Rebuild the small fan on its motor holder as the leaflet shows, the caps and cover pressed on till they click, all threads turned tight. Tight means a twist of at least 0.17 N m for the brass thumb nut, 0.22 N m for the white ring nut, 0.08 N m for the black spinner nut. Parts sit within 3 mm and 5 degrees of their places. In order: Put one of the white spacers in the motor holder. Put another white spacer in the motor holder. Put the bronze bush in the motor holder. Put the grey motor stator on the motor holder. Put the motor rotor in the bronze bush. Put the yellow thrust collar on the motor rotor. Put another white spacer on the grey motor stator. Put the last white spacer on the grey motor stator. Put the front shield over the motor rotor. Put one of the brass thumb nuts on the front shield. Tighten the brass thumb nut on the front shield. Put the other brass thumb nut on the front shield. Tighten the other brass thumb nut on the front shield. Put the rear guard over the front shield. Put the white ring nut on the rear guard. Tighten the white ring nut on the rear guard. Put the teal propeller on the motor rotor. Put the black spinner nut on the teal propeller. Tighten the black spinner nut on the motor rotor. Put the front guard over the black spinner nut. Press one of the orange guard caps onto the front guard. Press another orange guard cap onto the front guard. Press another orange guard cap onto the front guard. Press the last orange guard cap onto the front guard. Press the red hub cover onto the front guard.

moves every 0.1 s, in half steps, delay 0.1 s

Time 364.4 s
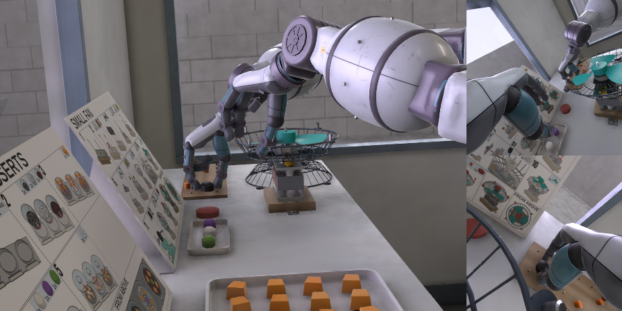C511 R479586612500600500400500492013t521535653i523584655m509554593e585517698 L504549536476594525564534431054t522479653i534405655m509405655e591530409

Rt502512497i502489498m500499496
R500494500t502512497i502488497
R500480500t501513497i501487497m500500496
R500464500i501487497m500500496e502480502
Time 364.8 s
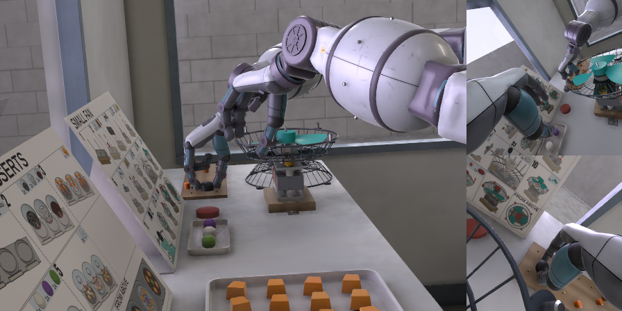C511 R479585612500600500400500492011t522537653i523583654m509553588e585517698 L503549536476594525564534431054t522479653i534405655m509405655e591530409

R500454500m500500496e502476502
R500460498m500500496e502482502
R500478498e502490502
R500494500m500500496
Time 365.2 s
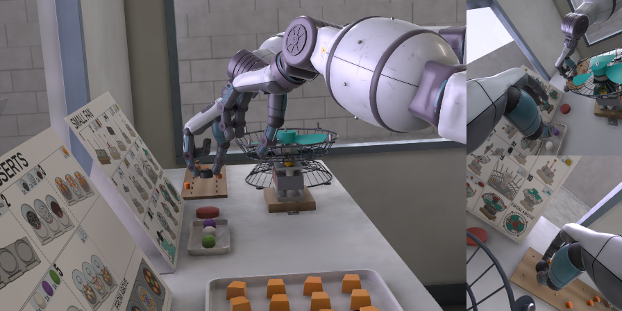C511 R479578612500600500400500492011t522537653i523583655m509554584e585513698 L504549536476594525564534431054t522479653i534405655m509405655e591531409

hold
hold
R500472500m500501498
R500442500
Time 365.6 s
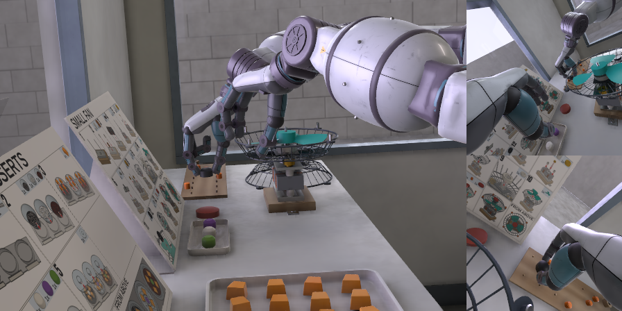C511 R479576612500600501400500492011t522537653i523583655m509554580e585512698 L503549536476594525564534431054t522479653i534405655m509405655e591530409

R500414498e502462498
R502410498m500501499e504458499
R502406498e501456496
R507410495500498498500
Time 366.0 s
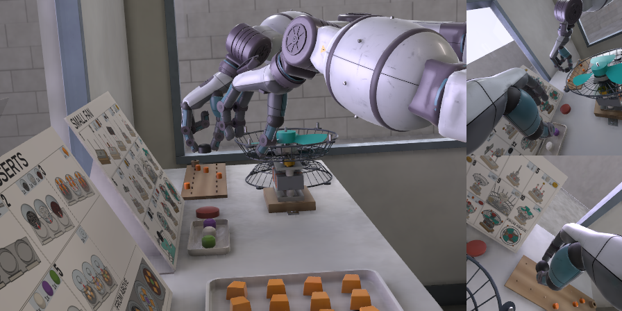C511 R479559612500600501400500492011t522537653i523583655m509555578e586505698 L504549536476594525564534431054t522479653i534405655m509405655e591531409

R525414481500490500500
R549426469500484500500
R571450455500478500500e520476513
R584470447500474498500
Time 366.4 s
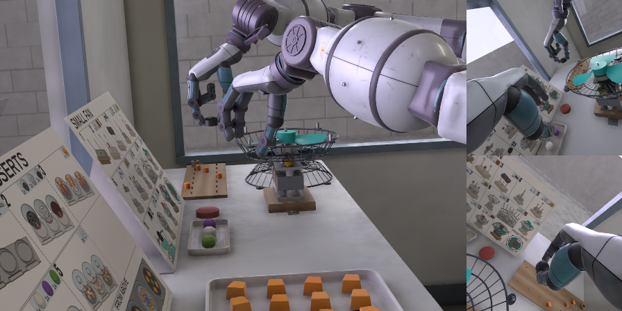C511 R488544606499600500402499482012t521537653i523583655m509555578e589499700 L504549536476594525564534431054t522479653i534405655m509405655e591530409

R591488442500472498500
R593490439500470498500
R593492439500470498500e514494510
R595490439500470498500e514490510
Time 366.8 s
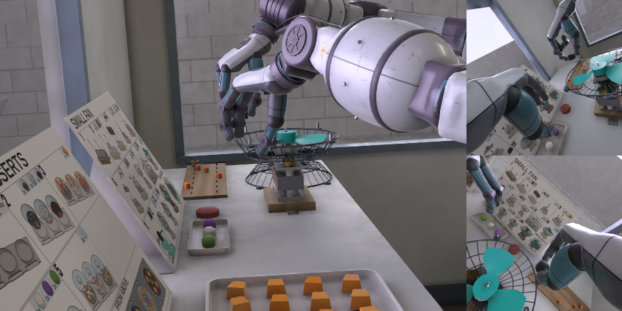C511 R506541595499600501407500463012t521537653i523583655m509555578e592499702 L503549536476594525564534431054t522479653i534405655m509405655e591530409

R593492441500472498500e509490505
R586496445498474498500
R564514459497480496500
R538532475499486496500
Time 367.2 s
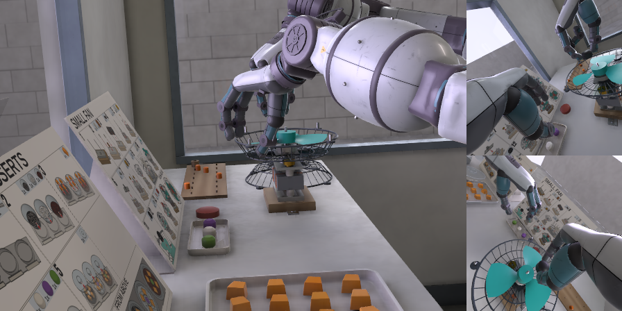C511 R522540585499600501414499448012t521537653i523583655m509555578e593497703 L504549536476594525564534431054t522479653i534405655m509405655e591531409

R514528489
hold
hold
R502500500
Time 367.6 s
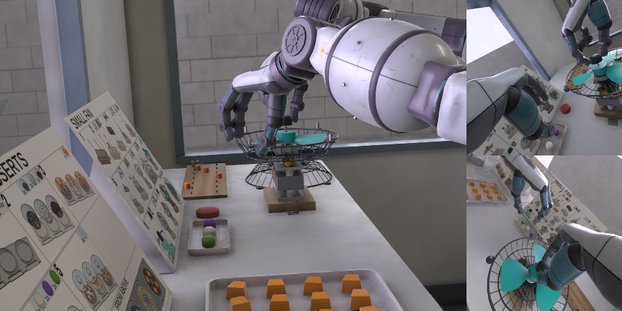C511 R525544583500600501417501445012t521537653i523583655m509555578e593499703 L503549536476594525564534431054t522479653i534405655m509405655e591531409

hold
R500502500
R500506500
R500510500
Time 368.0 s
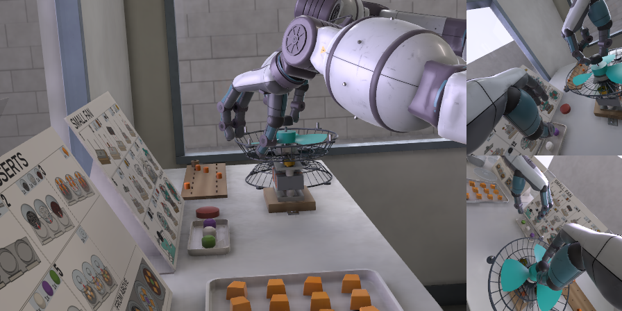C511 R525545583500600501417501445012t521537653i523583655m509555578e593500703 L504549536476594525564534431054t522479653i534405655m509405655e591531409

R500512500
R500510500
hold
hold
